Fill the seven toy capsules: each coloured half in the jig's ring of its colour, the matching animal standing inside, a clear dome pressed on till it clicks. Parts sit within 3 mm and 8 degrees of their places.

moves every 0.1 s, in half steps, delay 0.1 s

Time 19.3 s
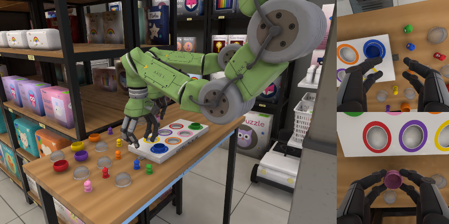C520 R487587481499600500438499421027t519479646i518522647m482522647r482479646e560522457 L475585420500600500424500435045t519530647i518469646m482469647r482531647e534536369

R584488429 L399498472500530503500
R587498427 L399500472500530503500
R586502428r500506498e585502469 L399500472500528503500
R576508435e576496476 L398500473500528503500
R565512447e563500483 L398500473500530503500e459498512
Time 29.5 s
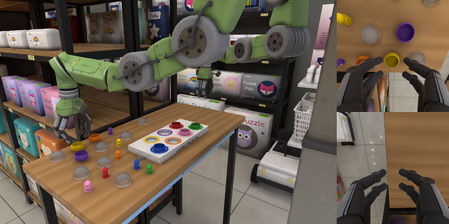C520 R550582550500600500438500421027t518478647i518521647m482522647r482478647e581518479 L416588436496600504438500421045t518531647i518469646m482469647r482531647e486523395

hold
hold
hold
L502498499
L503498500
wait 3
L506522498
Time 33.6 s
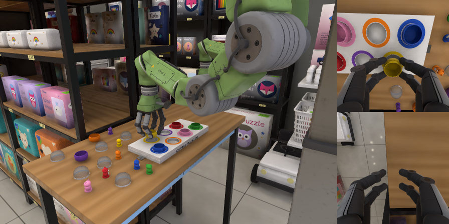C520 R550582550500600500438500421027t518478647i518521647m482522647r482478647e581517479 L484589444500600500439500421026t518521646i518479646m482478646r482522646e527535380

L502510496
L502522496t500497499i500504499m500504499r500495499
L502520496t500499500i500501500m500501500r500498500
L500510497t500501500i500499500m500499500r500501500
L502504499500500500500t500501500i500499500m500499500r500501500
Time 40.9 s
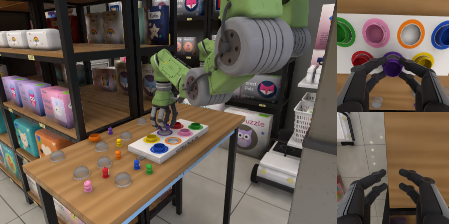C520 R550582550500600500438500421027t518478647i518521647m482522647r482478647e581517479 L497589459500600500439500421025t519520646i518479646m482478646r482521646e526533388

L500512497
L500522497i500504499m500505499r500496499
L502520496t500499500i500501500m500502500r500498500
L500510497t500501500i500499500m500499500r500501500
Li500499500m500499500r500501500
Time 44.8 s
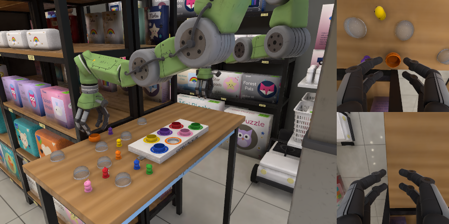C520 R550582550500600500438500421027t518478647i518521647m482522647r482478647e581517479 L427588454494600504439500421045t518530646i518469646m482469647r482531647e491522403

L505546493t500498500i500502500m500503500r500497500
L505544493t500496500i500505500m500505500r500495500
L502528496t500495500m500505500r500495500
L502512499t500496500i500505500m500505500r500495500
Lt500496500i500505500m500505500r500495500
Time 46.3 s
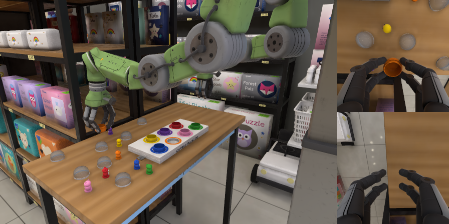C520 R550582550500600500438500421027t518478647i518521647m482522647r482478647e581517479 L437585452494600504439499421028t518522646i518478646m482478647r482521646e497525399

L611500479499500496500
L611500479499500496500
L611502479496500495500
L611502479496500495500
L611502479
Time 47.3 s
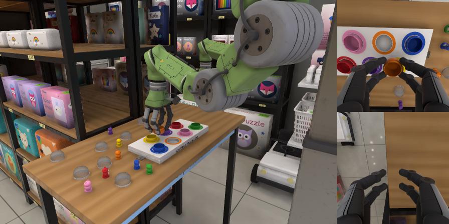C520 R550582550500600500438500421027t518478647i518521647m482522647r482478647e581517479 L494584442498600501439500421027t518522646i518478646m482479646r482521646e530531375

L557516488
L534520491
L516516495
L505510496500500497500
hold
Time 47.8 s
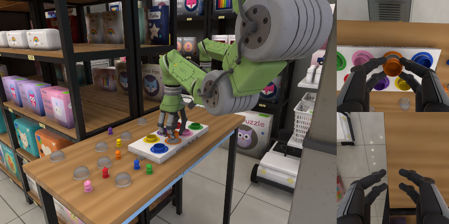C520 R550582550500600500438500421027t518478647i518521647m482522647r482478647e581517479 L505588440499600500439500421027t518522646i518478646m482479646r482521646e534532369

hold
hold
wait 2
L502512499
L502522499t500497499i500504499m500504499r500496499
L500520497t500499500i500501500m500501500r500499500
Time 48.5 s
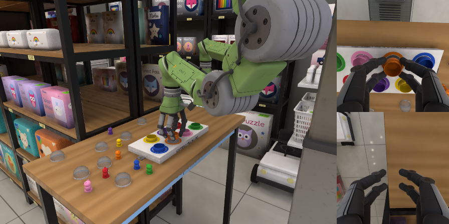C520 R550582550500600500438500421027t518478647i518521647m482522647r482478647e581517479 L505590440500600500439500421027t518522646i518478646m482479646r482521646e534532369

L500512497t500501500i500499500m500499500r500501500
Lt500502500i500499500m500499500r500501500
Lt500502500i500498500m500498500r500502500
Lt500502500i500497500m500498500r500503500
L500496497t500505500i500494500m500494500r500506500
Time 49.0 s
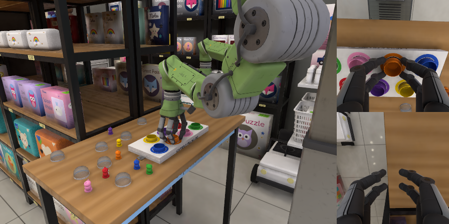C520 R550582550500600500438500421027t518478647i518521647m482522647r482478647e581517479 L505593440500600500439500421031t518524647i518477647m482477647r482523647e534533369

L499474496t500506500i500492500m500494500r500507500
L490452490499500498500t500496500i500503500m500503500r500497500
L458458472494500492500t500495499i500507499m500507499r500493499
L422476449490500487500t500498500i500502500m500502500r500498500
L405490437490500487500t500498500i500504500m500503500r500497500
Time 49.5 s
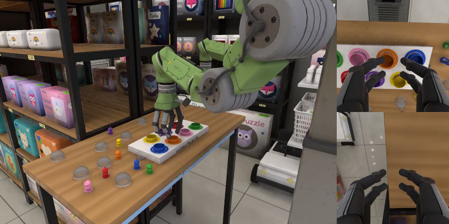C520 R550582550500600500438500421027t518478647i518521647m482522647r482478647e581517479 L499585436504600498439500421031t518523646i518476646m482477646r482523646e534530370

L403498431489500489500t500497499i500504499m500504499r500496499
L406502429491500492500t500498500i500502500m500502500r500498500
L408500425492500493500t500498499i500503499m500503499r500497499
L411500422t500497500i500505499m500505499r500495499
L414500420t500499500i500501500m500501500r500499500
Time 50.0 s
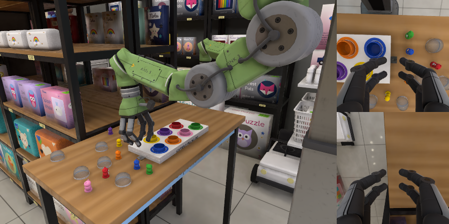C520 R550582550500600500438500421027t518478647i518521647m482522647r482478647e581517479 L474585418514599490439501421026t518521646i518479646m482479646r482521646e526528375

Re498498501 L419502416500500503500t500497500i500505499m500505499r500495499e470516498
L421502412502502506500t500502501i500497501m500497501r500503501
L424502410503502508500
L428500409505500509500m500496501
L437504417505500509500
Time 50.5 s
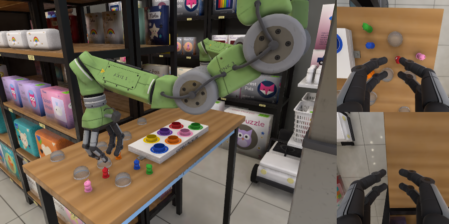C520 R550582550500600500438500421027t518478647i518521647m482522647r482478647e581517479 L453585396511599493438501421025t518521647i518480646m482480646r482520646e518531374

L447508430505500509500
L463510450
L477510467
L488510481
L495506491498500501500
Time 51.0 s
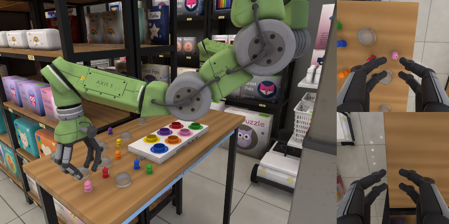C520 R550582550500600500438500421027t518478647i518521647m482522647r482478647e581517479 L442588382507600496439501421027t518521647i518479646m482479646r482521646e513534371

hold
hold
hold
hold
hold
L502516499
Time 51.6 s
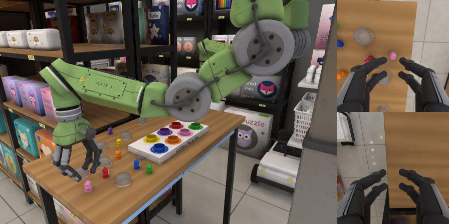C520 R550582550500600500438500421027t518478647i518521647m482522647r482478647e581517479 L441588381507600495439500421027t518521647i518479646m482479646r482521646e513534371

L502530499t500497500i500502500m500502500r500498500
L502528499t500495500i500504500m500504500r500496500
L502514499t500495500
Lt500495500i500504500m500504500r500496500
Lt500495500i500504500m500504500r500496500
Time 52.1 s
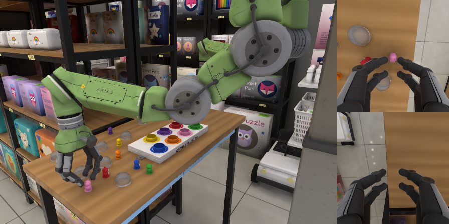C520 R550582550500600500438500421027t518478647i518521647m482522647r482478647e581517479 L441594381507600495439500421019t518517647i518482646m482482646r482518646e513536371

Li500504500m500504500r500496500
Li500505500m500504500r500496500
Lt500497498i500505498m500503498r500497498
Lt500495498i500506497m500504498r500496498
Lt500493498i500508497m500505498r500495498
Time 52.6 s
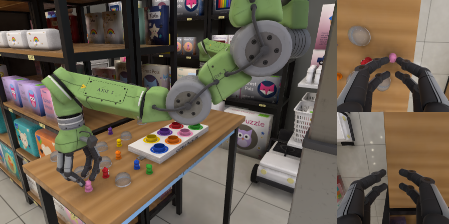C520 R550582550500600500438500421027t518478647i518521647m482522647r482478647e581517479 L442593381507600495439500421013t518514647i518485646m482488645r482512645e513536371

L502496499i500507498
L502472499
L502446503t500495498
L514432525i500508497
L527436550
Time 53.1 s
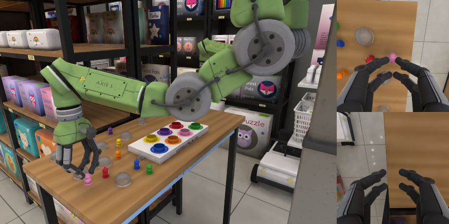C520 R550582550500600500438500421027t518478647i518521647m482522647r482478647e581517479 L442586382506600495439500421012t518512647i518484647m482492644r482508644e513534371

L540456573
L546482588
L553496593
L554500592
L558500590
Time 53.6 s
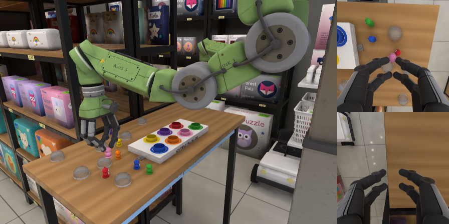C520 R550582550500600500438500421027t518478647i518521647m482522647r482478647e581517479 L453579403506600495439499421012t518512647i518485647m482492644r482508644e518529375

L559500586
L564500585
L570502583
L572500579
L575500576
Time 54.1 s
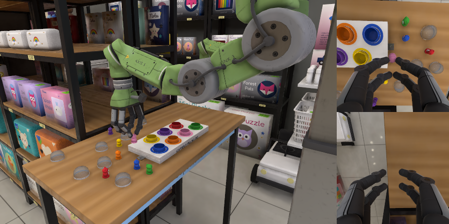C520 R550582550500600500438500421027t518478647i518521647m482522647r482478647e581517479 L469579426506600494439499421012t518512647i518485647m482492644r482508644e522527378

L580500572
L583500567
L585500563
L585498560
L588500558
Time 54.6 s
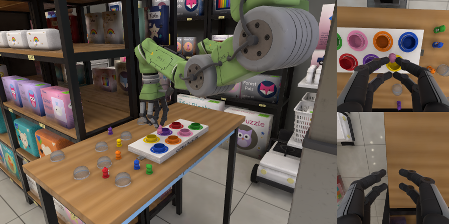C520 R550582550500600500438500421027t518478647i518521647m482522647r482478647e581517479 L491579444506600494439499421012t518512647i518485647m482492644r482508644e526524381

L587500556
L579506550
L566510539
L547516524
L525516513
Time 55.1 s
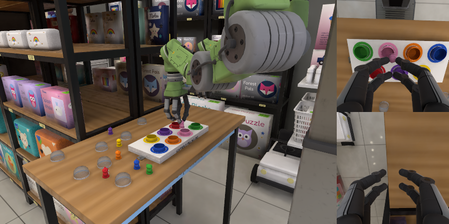C520 R550582550500600500438500421027t518478647i518521647m482522647r482478647e581517479 L511581458506600495439499421012t518512647i518485647m482492644r482508644e529523387

L511514504
L503508500
L500504497
hold
L500500497
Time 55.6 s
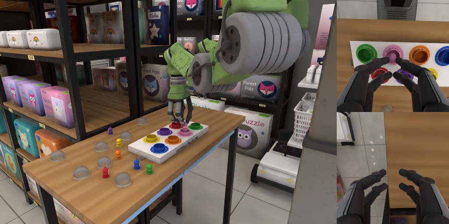C520 R550582550500600500438500421027t518478647i518521647m482522647r482478647e581517479 L513583459506600495439500421012t518513647i518485647m482492644r482508644e529524388

hold
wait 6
L499512496
L499526496
L499526496
L499520498t500496498i500506498
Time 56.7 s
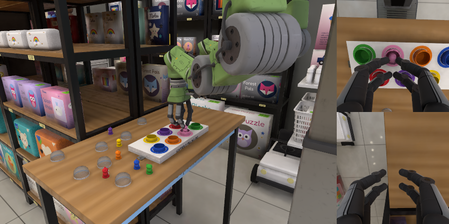C520 R550582550500600500438500421027t518478647i518521647m482522647r482478647e581517479 L513587459507600495439500421012t518512647i518485647m482492644r482508644e529525387

L499512498t500499499i500502499
Lt500501500i500499500m500499500r500501500
Lt500501500m500498500r500502500
Lt500502500i500498500m500497500r500503500
Lt500503500i500497500m500497500r500503500
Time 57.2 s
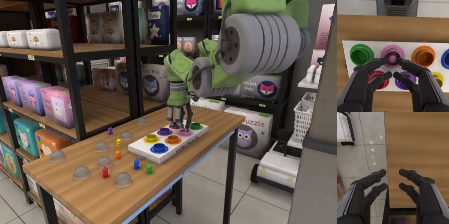C520 R550582550500600500438500421027t518478647i518521647m482522647r482478647e581517479 L513589459506600495439500421015t518514647i518483647m482491644r482509644e529527387

L500496497t500507500i500494500m500493501r500507501
L498474494i500495500m500492502r500508502
L490452490i500498500m500492502r500508502
L459458471501500502500m500494502r500506502
L427476453m500496501r500504501
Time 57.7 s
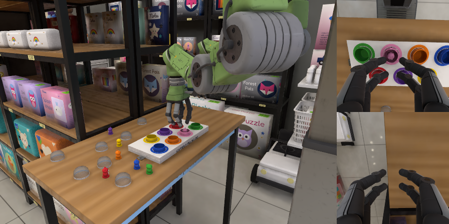C520 R550582550500600500438500421027t518478647i518521647m482522647r482478647e581517479 L511583458506600496439500421027t518521647i518478647m482482646r482518646e529525387

L409492442501500502500
L405500440
L406504439501500504500m500499500r500501500
L406502442
L406502442501500504500
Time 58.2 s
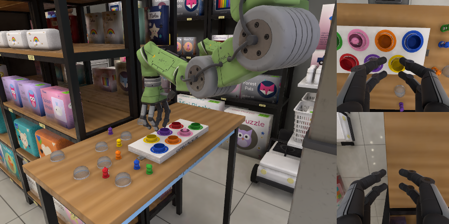C520 R550582550500600500438500421027t518478647i518521647m482522647r482478647e581517479 L487582443505600497439501421027t518521647i518479647m482479647r482521647e527525381

L405502440
L406504439501500504500
L409504442
L418512447501500504500
L433518456
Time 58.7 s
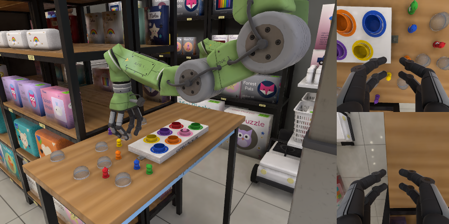C520 R550582550500600500438500421027t518478647i518521647m482522647r482478647e581517479 L463583428503600498439501421027t518521647i518479647m482479647r482521647e521527380

L454522470501500504500
L474520483
L488514491
L496508495
hold
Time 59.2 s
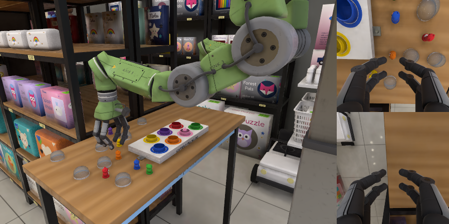C520 R550582550500600500438500421027t518478647i518521647m482522647r482478647e581517479 L453588423502600499439500421027t518521647i518479647m482479647r482521647e516529380

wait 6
L502500499
hold
hold
hold
L502516499
L504530499t500497500i500503500m500503500r500497500
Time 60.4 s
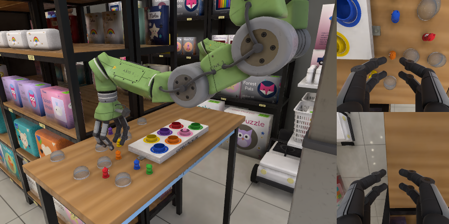C520 R550582550500600500438500421027t518478647i518521647m482522647r482478647e581517479 L453588423501600499439500421027t518521647i518479647m482479647r482521647e516529380

L504526499t500494500i500505500m500505500r500495500
L502514499i500505500
Lt500494500i500505500m500505500r500495500
Lt500496500i500505500m500505500r500495500
Lt500499500i500501500m500501500r500499500
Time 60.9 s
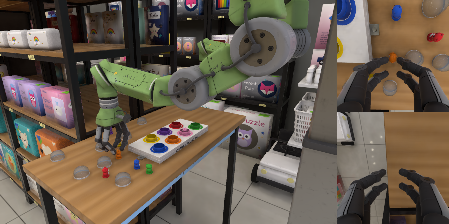C520 R550582550500600500438500421027t518478647i518521647m482522647r482478647e581517479 L454593423501600499439500421016t518515647i518483647m482483647r482517647e517531380

Lt500496498i500506497m500505498r500495498
Lt500495498i500507497m500505498
Lt500494498i500509497m500506498r500494498
Lt500494498i500508498
L502494499
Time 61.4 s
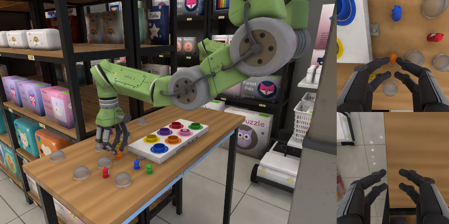C520 R550582550500600500438500421027t518478647i518521647m482522647r482478647e581517479 L454593423501600499439500421013t518514647i518485646m482490645r482511645e517531380

L502472499
L506448501
L527432509
L553434519
L577456531
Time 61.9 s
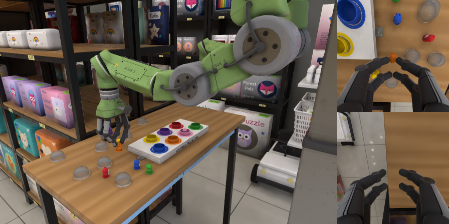C520 R550582550500600500438500421027t518478647i518521647m482522647r482478647e581517479 L457582424501600499439500421013t518514647i518485647m482492644r482508644e520527379

L594482538
L600498541
L598500540
L598500540
L598502540
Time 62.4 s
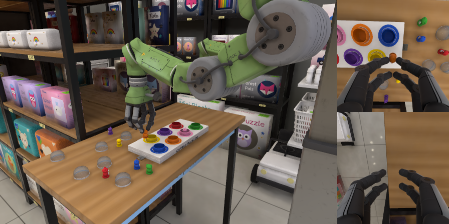C520 R550582550500600500438500421027t518478647i518521647m482522647r482478647e581517479 L481578435500600499438499421013t518514647i518485647m482492644r482508644e529524375

L588506535
L575512530
L552518521
L529520511
L512516503
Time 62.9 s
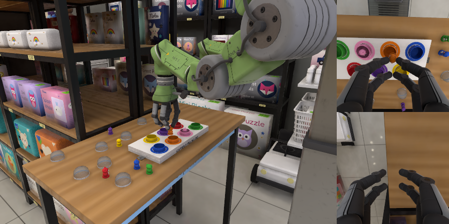C520 R550582550500600500438500421027t518478647i518521647m482522647r482478647e581517479 L499581442500600498439499421013t518514647i518485647m482492644r482508644e532524374

L504510499
hold
hold
hold
hold
hold
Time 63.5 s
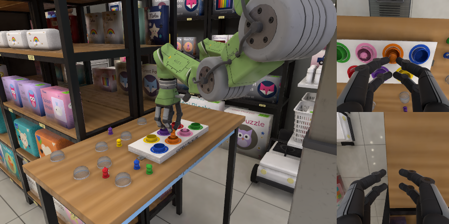C520 R550582550500600500438500421027t518478647i518521647m482522647r482478647e581517479 L501583443501600499439500421013t518514647i518485647m482492644r482508644e532525374

L497500500 B499500500
L492500503 B496500500
L489498506 B493500500
L487498510 B490500500
L486498511 B488500500
L483498511 B487500500
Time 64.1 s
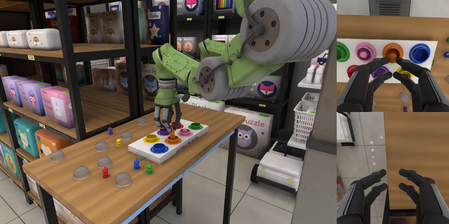C520 R552582549500600500438500421027t518478647i518521647m482522647r482478647e583517478 L500583444501600499439500421013t518514647i518485647m482492644r482508644e533525374

L485498510 B489500500
L488500507 B492500500
L492500503
hold
hold
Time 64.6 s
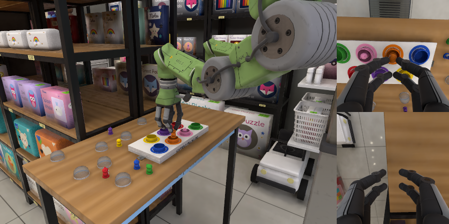C520 R556582546500600500438500421027t518478647i518521647m482522647r482478647e587517475 L501583443501600499439500421013t518514647i518485647m482492644r482508644e535525375

hold
hold
hold
L503510495
L503524495
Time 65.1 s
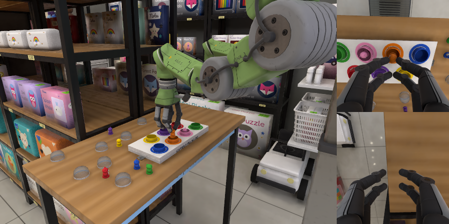C520 R556582546500600500438500421027t518478647i518521647m482522647r482478647e587517475 L501583443501600499439500421013t518514647i518485647m482492644r482508644e535525375

L502526496
L500520497t500496499i500506498
L500512497t500499499i500502499
R500498497 L500506497t500501500i500499500m500499500r500501500
Lt500501500m500498500r500502500
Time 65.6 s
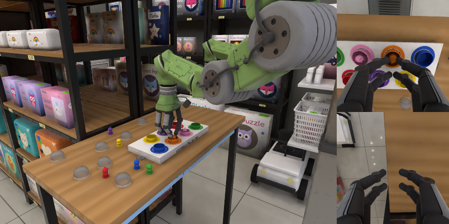C520 R556582546500600500438500421027t518478647i518521647m482522647r482478647e587517475 L501589443501600499438500421013t518514647i518485647m482492644r482508644e535527374

Lt500502500i500498500m500497500r500503500
Lt500502500i500497500m500497500r500503500
L500494497t500506500i500494500m500493501r500507501
L499472496i500496500m500491502r500509502
L493452488499500496500m500492502r500508502
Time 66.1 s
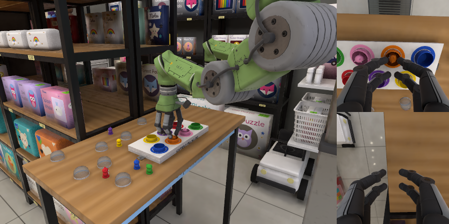C520 R556582546500600500438500421027t518478647i518521647m482522647r482478647e587517475 L501589443501600499439500421020t518517647i518481647m482488645r482512644e535527374

L469460461492500486500m500494501r500506501
L443480433485500481500
L427496417486500483500
L427502413491500489500
L430504410497500500500
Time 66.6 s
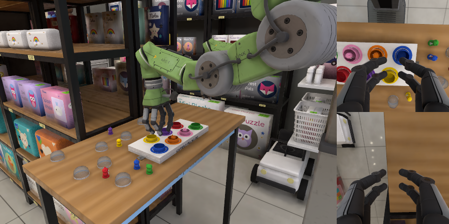C520 R556582546500600500438500421027t518478647i518521647m482522647r482478647e587517475 L491581431512599492439501421026t518521647i518479647m482479646r482521646e531522375

L434506412503500508500
L442514423506500511500
L452524436506500511500
L467526457
L480524475
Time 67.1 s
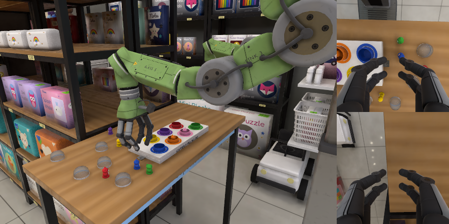C520 R556582546500600500438500421027t518478647i518521647m482522647r482478647e587517475 L475585411509599495439501421026t518521647i518479647m482479646r482521646e532526369

L489516489498500501500
L497510492
L500502497498500501500
hold
hold
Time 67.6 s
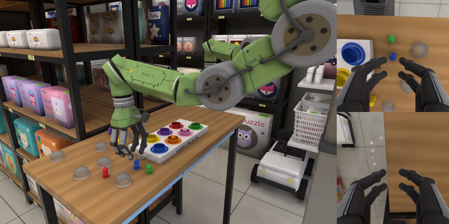C520 R556582546500600500438500421027t518478647i518521647m482522647r482478647e587517475 L472589407508599494439500421026t518521647i518479647m482479646r482521646e531528369

hold
hold
L500516497
L500532497500502500500t500496500i500504500m500502501r500498501
L502528499t500494500i500506500m500504501r500496501
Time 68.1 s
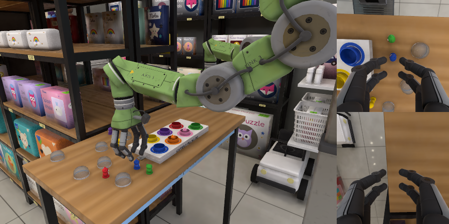C520 R556582546500600500438500421027t518478647i518521647m482522647r482478647e587517475 L472591407508599494439500421026t518521647i518479647m482479646r482521646e531528369

L502514499r500496500
L502506499t500494500i500506500m500506500r500494500
Li500505500m500506500r500494500
Lt500497499i500505498m500505498r500496499
Lt500495497i500508496m500506497r500495497
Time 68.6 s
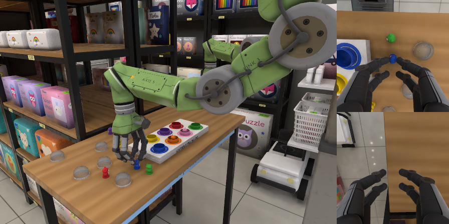C520 R556582546500600500438500421027t518478647i518521647m482522647r482478647e587517475 L472594407508599494438500421014t518515648i518485648m482487647r482513647e531530369

hold
Lt500492497i500509497m500505498r500495498
hold
L500494497
L502472499
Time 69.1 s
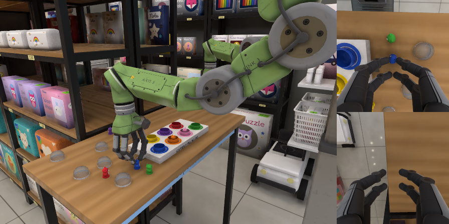C520 R556582546500600500438500421027t518478647i518521647m482522647r482478647e587517475 L472594407508599494438500421013t518514646i518485647m482492644r482508644e531530369

L504446502t500494498i500510497m500501500
L518434519
L534436537
L550456555e503482508
L559482566
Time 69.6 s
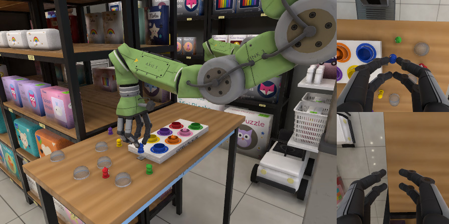C520 R556582546500600500438500421027t518478647i518521647m482522647r482478647e587517475 L476580413507600494438500421013t518514647i518485647m482493644r482508644e532524369

L555502564
L548510554
L533516535
L519518518
L508516507
